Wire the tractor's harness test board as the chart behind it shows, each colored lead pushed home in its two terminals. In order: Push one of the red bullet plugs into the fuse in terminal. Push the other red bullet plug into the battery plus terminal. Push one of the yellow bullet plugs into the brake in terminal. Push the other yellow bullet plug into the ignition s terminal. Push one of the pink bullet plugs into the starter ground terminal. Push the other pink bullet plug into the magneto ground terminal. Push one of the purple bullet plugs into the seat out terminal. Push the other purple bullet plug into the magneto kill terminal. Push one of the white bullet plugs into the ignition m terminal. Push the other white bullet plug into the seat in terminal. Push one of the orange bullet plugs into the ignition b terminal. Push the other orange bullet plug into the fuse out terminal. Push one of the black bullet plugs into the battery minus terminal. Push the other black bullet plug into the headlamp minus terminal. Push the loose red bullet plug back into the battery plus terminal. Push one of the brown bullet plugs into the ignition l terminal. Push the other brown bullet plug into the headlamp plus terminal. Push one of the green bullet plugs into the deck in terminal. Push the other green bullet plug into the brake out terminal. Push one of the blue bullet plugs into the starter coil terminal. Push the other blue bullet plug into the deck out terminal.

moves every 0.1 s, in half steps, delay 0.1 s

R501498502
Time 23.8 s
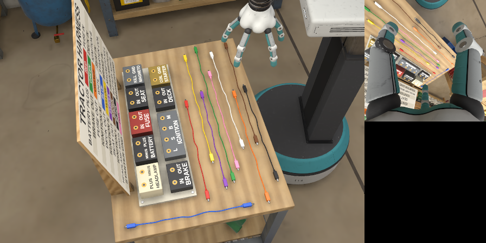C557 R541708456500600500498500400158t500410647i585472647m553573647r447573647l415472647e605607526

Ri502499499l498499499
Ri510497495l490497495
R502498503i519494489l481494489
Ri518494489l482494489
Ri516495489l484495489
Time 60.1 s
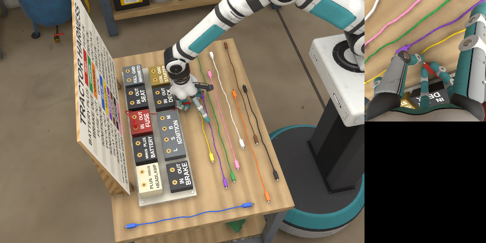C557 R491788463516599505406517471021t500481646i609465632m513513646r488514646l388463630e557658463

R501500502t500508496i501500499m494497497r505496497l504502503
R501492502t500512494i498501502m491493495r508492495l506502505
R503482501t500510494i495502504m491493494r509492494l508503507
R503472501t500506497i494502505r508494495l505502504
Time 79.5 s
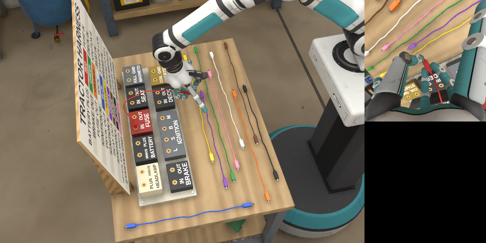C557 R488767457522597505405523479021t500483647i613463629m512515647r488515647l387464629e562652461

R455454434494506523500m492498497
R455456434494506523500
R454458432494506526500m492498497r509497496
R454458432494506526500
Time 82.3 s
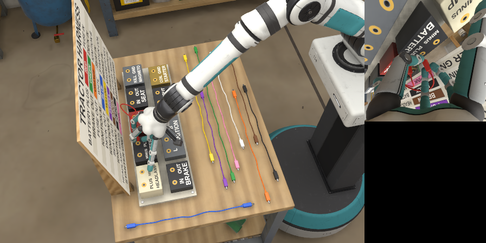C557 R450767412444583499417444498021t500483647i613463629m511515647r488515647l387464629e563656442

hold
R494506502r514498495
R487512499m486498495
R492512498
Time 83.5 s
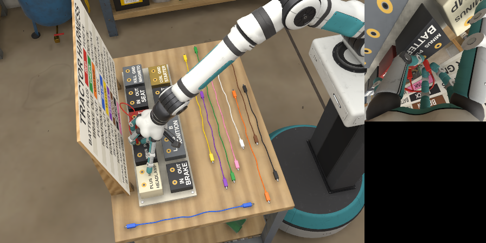C557 R449770412452588500412452498021t500483647i613463629m511515647r489515647l387464629e560660442

R506494501501500466500r516496493
R507494500501500466500m484496493
R506494501499500467500m484495493r516494492
R504494502499500467500
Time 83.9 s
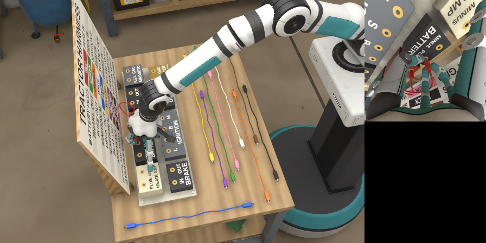C557 R450769411475597500403475498022t500483647i613463629m511516647r489516647l387464629e555668442

R504494502500500468500
R506496501500500478500m484494492r516494492
Rr516493492
Rm483494492
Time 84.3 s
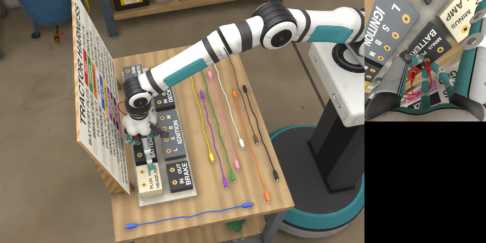C557 R451768411491600500400491498021t500483647i613463629m511516647r489516647l387464629e550676442

hold
R502500503m483493492r517493491
R502502503
Rr517493491
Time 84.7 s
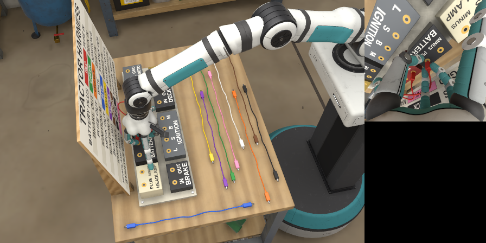C557 R451768411491600500400491498021t500483647i613463629m511515647r489515647l387464629e550677442

R504504502m483493491r517493491
Rr518493491
R502506503r518493491
hold
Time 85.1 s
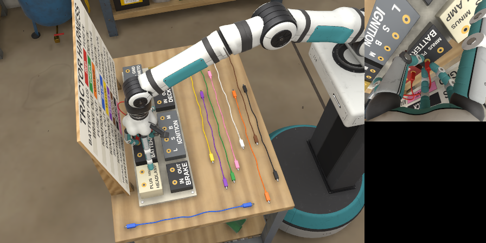C557 R451769411491600499400491498020t500483647i613463629m511514647r488515647l387464629e550677442

R502506503
hold
R505506504r519493491
R505506504
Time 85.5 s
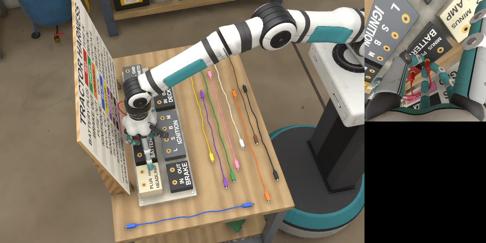C557 R451769411491600499400490498019t500483647i613463629m511514646r489514646l387464629e550677442

R503508505
Rm483495492
Rr519494491
hold
Rm482496492
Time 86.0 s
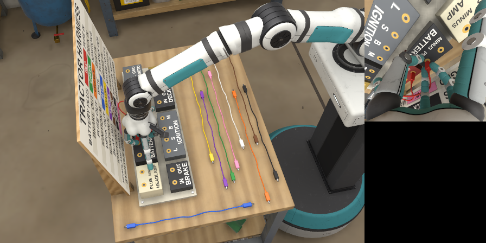C557 R451769412490600499400490498019t500483647i613463629m511513646r489513646l387464629e550677442

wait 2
R504508502r519495492
R504510502
R504512502m482497493
R505512504m481497493r520495492
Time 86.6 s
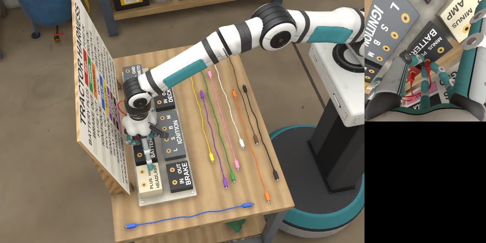C557 R450769411490600499400490498019t500483647i613463629m511513646r489514646l387464629e550678442

R505514504
hold
R505516504r520496491
Rm481497492
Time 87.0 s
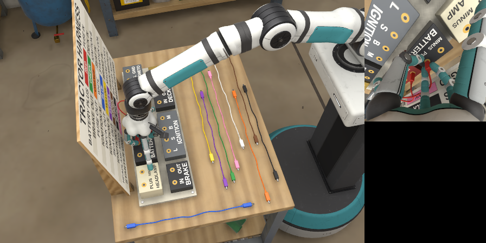C557 R450770412490599499401490498019t500483647i613463629m511514647r489513647l387464629e550678442

R507516503
hold
Rm480498493
Rr520497492
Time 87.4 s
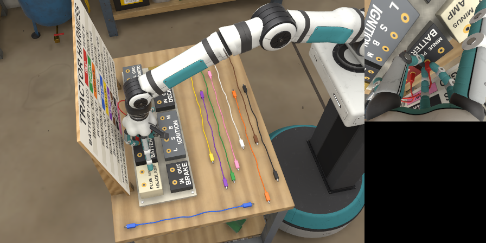C557 R450770412490599499401490498019t500483647i613463629m511513646r489513646l387464629e550678442

hold
Rm480498493
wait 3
R506516506m479499493
Rr521498492
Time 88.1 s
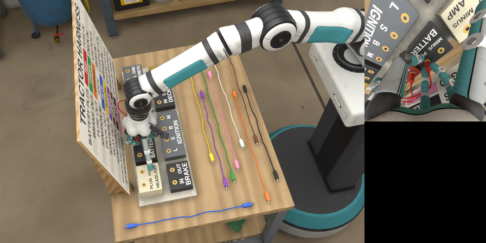C557 R451770412490599499401490498019t500483647i613463629m511514647r489514646l387464629e550678442

Rm479498492
R505512504
R502512503
hold
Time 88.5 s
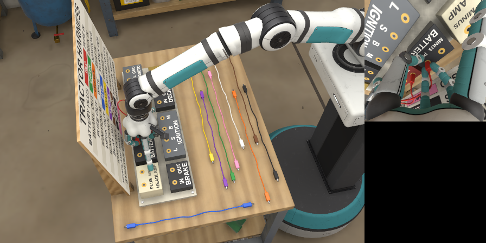C557 R451771412490600499401490498020t500483647i613463629m511515647r489515647l387464629e550678442

R505512504r521497491
hold
R508512504
hold
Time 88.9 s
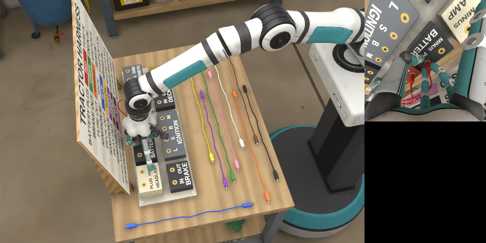C557 R451771412490599499401490498020t500483647i613463629m511515647r489515647l387464629e550678442

R508512504m478497491r521496491
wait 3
R505512504
Rr522495490
Rm478496491
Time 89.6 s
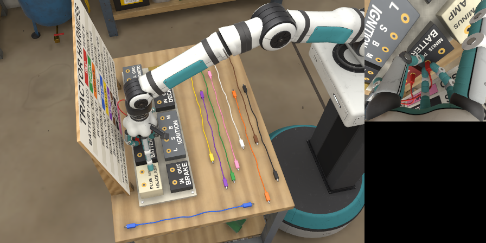C557 R451771412490599499401490498020t500483647i613463629m511515647r489515647l387464629e550678442

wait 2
R505504504
R505496504m478496490
R505492504
R505492504r522494489
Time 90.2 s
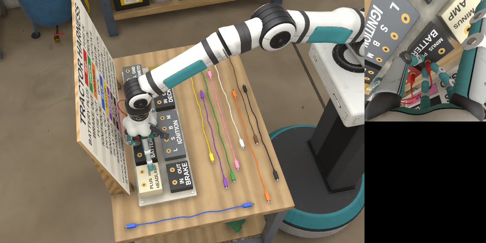C557 R451770412491600499400491498021t500483647i613463629m511516647r489516647l387464629e550678442

Rm478495490
Rm477494489
Rr522493488
hold
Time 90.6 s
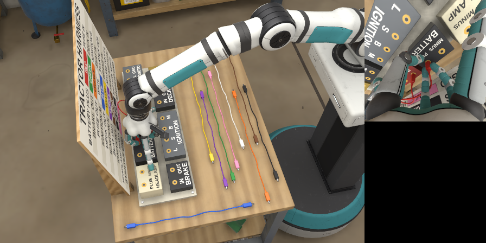C557 R451770412491600499400491498021t500483647i613463629m511516648r489516647l387464629e550677442

Rt500498500m478494489
R509500503t500495500m480497489r519497489
R515506504t500492500m483501489r517500489
R518508505t500490500m486504490r514504490
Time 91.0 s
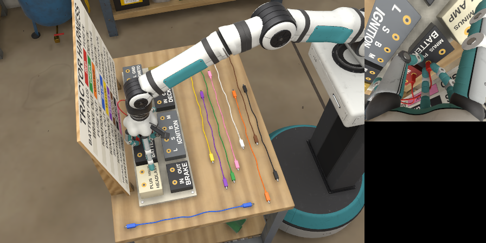C557 R452771412491600499400491498028t500478647i613463629m511519647r489519647l387464629e551676442

R515506504502500499500t500489500m489506491r510505491
R512504504t500488500m492508493r507507492
R511502505t500490500m493508494r506508494
R511498505t500494500m496506497r505507496
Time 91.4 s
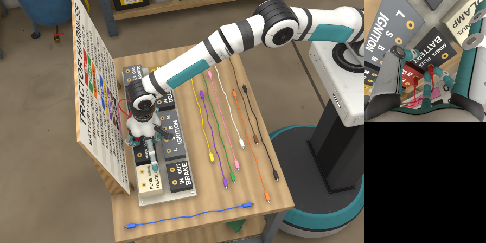C557 R455772412492600500400492498051t500464647i613463629m512530642r488530642l387464629e551674442

R509498503m497504498r504505498
R509498503m498501500r502502500
R509498503m500500501r501500501
R509498503m500498502r499499502
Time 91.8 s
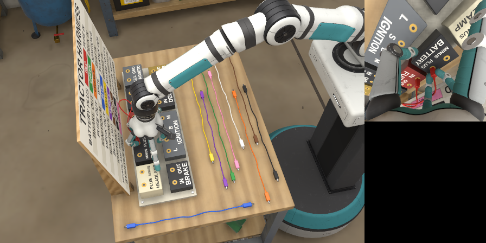C557 R456772412491600500400491498060t500462647i613463629m513536643r488536642l387464629e552672442

R509500503m501497502r498498502
R507500503m502497502r497498502
Rm502497502r493497503
R504498502m504497502r492496503
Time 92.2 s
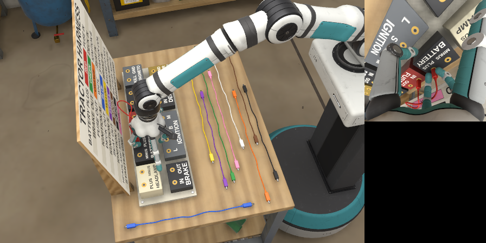C557 R457772412491600500400491498059t500462647i613463629m516533645r484534645l387464629e553671442

Rm506498501
R504494502m505498501
R505490504
R507478503
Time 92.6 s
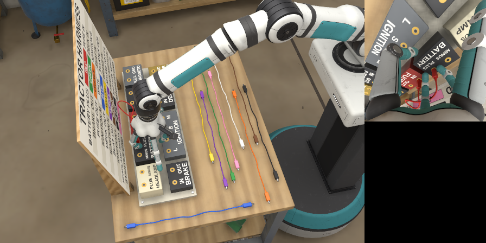C557 R458771412491600500400491498060t500462647i613463629m522531647r478531647l387464629e553670442

R504468502
R503476501
hold
hold
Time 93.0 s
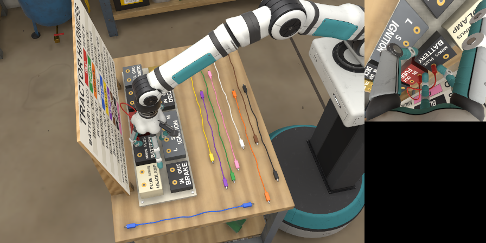C557 R458767412491600500400491498060t500462647i613463629m522531647r478531647l387464629e554668442

hold
R502476506499492498500t500502500m499498500r501498500
R504454509501482497500t500505500m497495500r503495500
R507438517499476496500t500505500
R509436528501474494500t500505500m497495500r504495500
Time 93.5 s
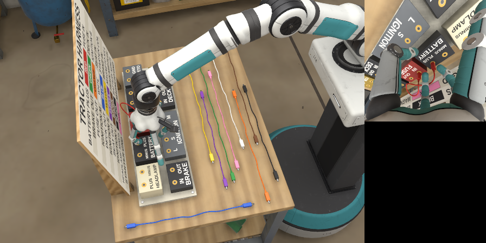C557 R459761413493600499401493489054t500465647i613463629m520528647r480528647l387464629e556665444

R511440541501472494500t500505500m497495500r503495500
R516450552503472493500t500501499m499499499r501498499
R518464563503474493500t500509497i499501501m495493497r505493497l502501502
R520476569503474493500t500501500i500500499m499499500r501499500l500500499
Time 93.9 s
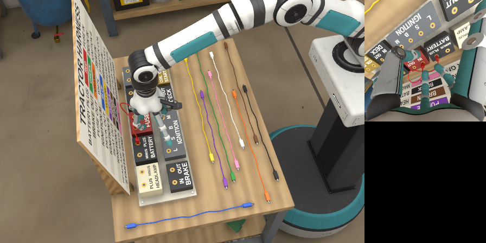C557 R461749422497600500405497468043t500470646i613463629m518524646r483523647l387464629e559658449

R521486570502472492500t500503499i500501500m498497499r502497499l501500500
R522494572503472491500t500509496i496501503m494493496r506492496l504501503
R522500572504472492500t500499501i501500499m500501501r499501501l498499499
R522506572507472493500i501499499l499499499
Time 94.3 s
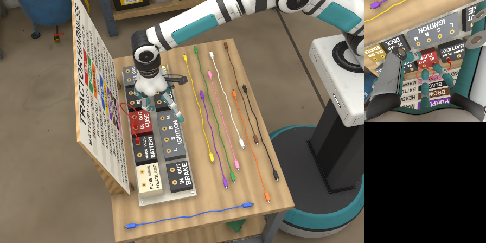C557 R466747438503600501414504449029t500477643i611464631m513518644r487518644l390464631e560654455

R521510570507472493500l497499498
R520512569506474491500r498503501
R521514570509474492500m501501500
R521516570510472491500
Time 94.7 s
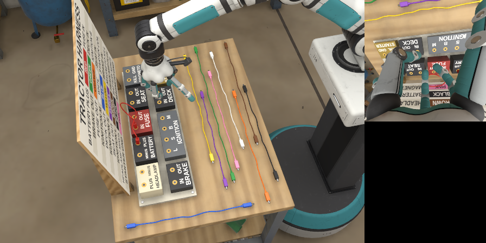C557 R471750455509599509429512430040t500472647i613463629m516522647r484522647l387463629e561653460

R521518570510472491500
R521520568512472492500
R520520566513472491500
R520520566513474491500
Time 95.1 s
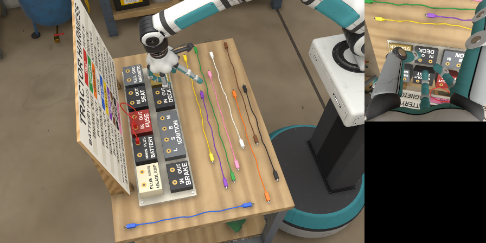C557 R475754469512598518445521419040t500472647i613463629m516523647r483523647l387463629e561653464

R520524566516474492500
R521524568517472493500
R522524565517472493500
R521524563518472495500
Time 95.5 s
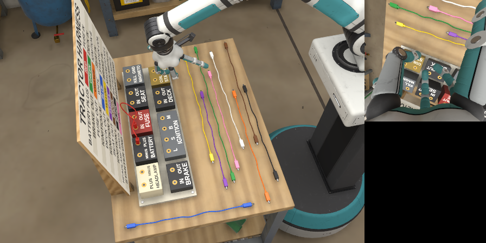C557 R479760484513594531464534413040t500472647i613463629m516523647r483523647l387463629e561652466

R519524564521472495500
R519526564521472495500
R521528563519472497500
R521530563521472498500
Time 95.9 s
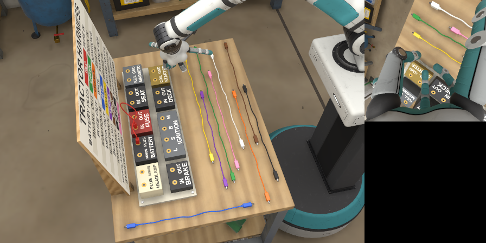C557 R483766498508588547485548414040t500472647i613463629m516523647r483523647l387463629e561652468

R518532563523474499500
R517536561524474500500
R515540555523472502500
R515542548521472503500
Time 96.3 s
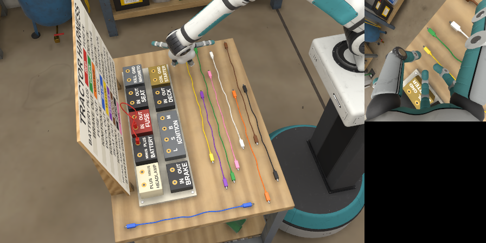C557 R486773512498578562503562422040t500472647i613463629m516523647r483523647l387463629e560653470

R510534532518480502500
R506522515512486504500
R503512505507492503500
hold
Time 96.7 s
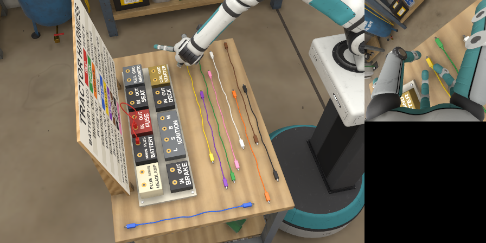C557 R487780518487571569513570430040t500472647i613463629m516523647r483523647l387463629e559655471

hold
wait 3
R500500500
hold
R502498499
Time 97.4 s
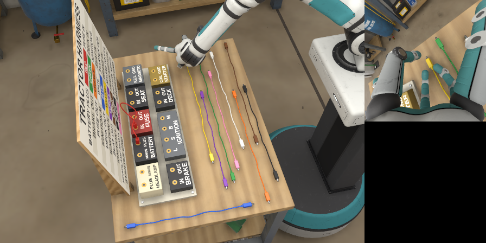C557 R487780518487571570513571431040t500472647i613463629m516523647r483523647l387463629e558656471

hold
hold
R502510506
R500520510500498500500
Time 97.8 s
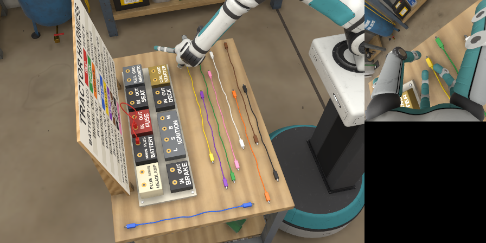C557 R487780518487570570513571431040t500472647i613463629m516523647r483523647l387463629e558656471

R497520514
R498516511500498500500
R500514507
R499510503
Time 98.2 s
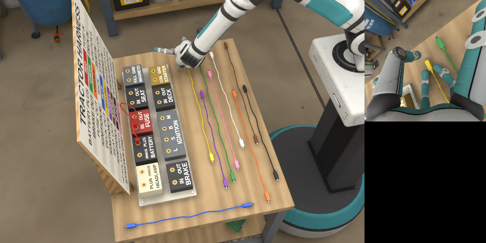C557 R486785520486570570514571431040t500472647i613463629m516523647r483523647l387463629e556659472

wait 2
Rm500502501r499502501
hold
Rt500502500m499501501r500500501
R503504501t500505500m497498501r502497501
R504506502r503497500
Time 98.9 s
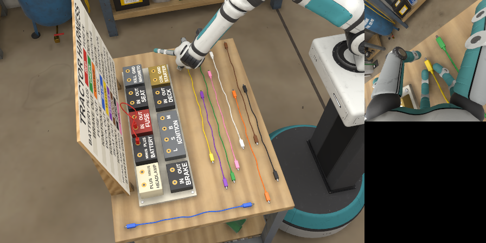C557 R486786520486570570514571431035t500474647i613463629m516520646r485520646l387463629e556660472

R504508502t500505500m496497500r503497500
Rt500505500m497498500r503498500
R501504502t500507497i498501502m496497498r504496498l501500501
Rt500516491i495502504m491490493r509490493l504501503
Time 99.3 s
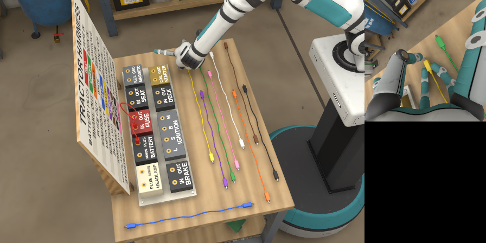C557 R486787520486571570514571431023t500480646i612463629m513515646r488515646l387463629e555660473

Rt500521485i494502505m487486488r513485488l506502506
R504500502t500514491i494502505m489489491r511489491l506502505
Rt500505497i494502505m489493494r511493494l506502505
Rt500496504i494502505m491498497r509498497l506502505
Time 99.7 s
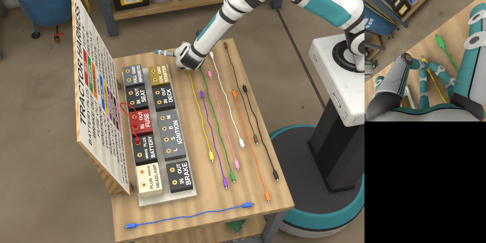C557 R486787521486571570514571431003t500497635i607465634m512506641r489506641l393465634e555661473

Ri494502504l506502505
Rt500496504i494502504m491499497r509499497l506502504
Rt500496503i494502504m493502499r507501499l505502503
Rt500494504i493502504m495504501r505504501
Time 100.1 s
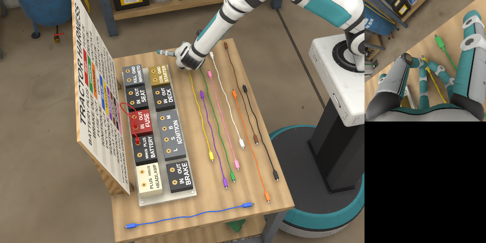C557 R486787521486570570514571431006t500493639i599468639m512506642r489506642l400467640e555660473

Rt500492504i493502504m497505501r503505501l505502503
Rt500490506i513496491m501508504r499508504l488496491
Ri514496491m500508503r499508503
Ri515495489m499507503r501508503l485495488
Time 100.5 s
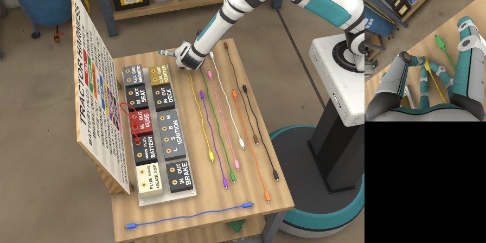C557 R486787521486570570514571431019t500484645i601467639m513512645r487512646l398467638e555660473

Rt500500501i508497493r501505502
R502498499t500503499m497501500r503500500l497499497
R502494499t500508496i499500501m495496497r506496497l503501503
R503488501t500500501i501500499m497500500r502500500l499500500
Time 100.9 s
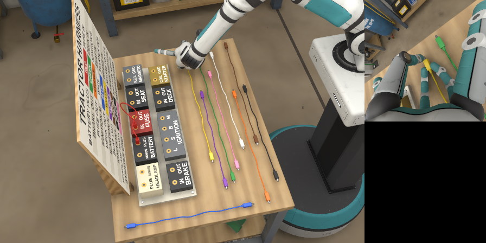C557 R486787520486570570514571431021t500483646i612463630m513515647r487514647l388464630e555660473

R503480501t500498501i501500499r503500500
R503474501m497501501
R500468500i503499497m496500500r503501500
R500468500r504500499
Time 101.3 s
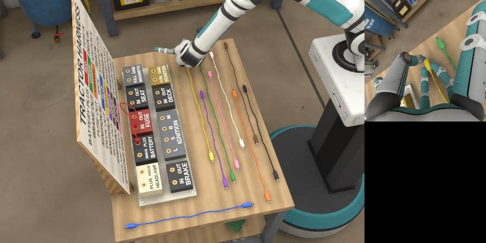C557 R486782520486570570514571431021t500483646i611464631m513515648r488515648l388464630e558657472

R501470502m495499498
R501476502r505500498
R503482501
R503488501m495499498
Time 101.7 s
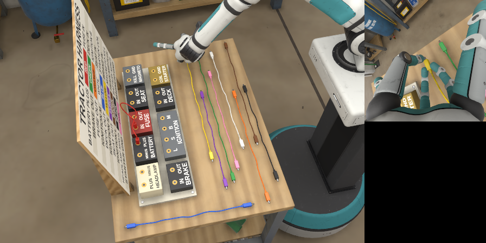C557 R486777520486571570514571431021t500483646i612464630m512515647r488515647l388464630e560653472

Rm494499498r506499498
hold
R501498502
Rm493498498r507499498
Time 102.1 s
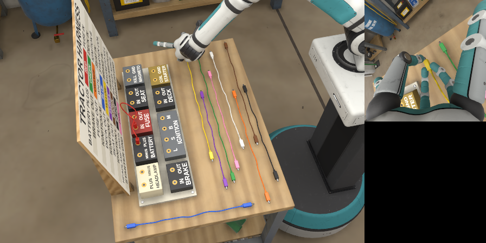C557 R486776520486570570514571431021t500483646i612464630m512515647r488515647l388464630e560653472

hold
R502496499
R503486486493508500500
R501474470486516497500m492499497r508499497
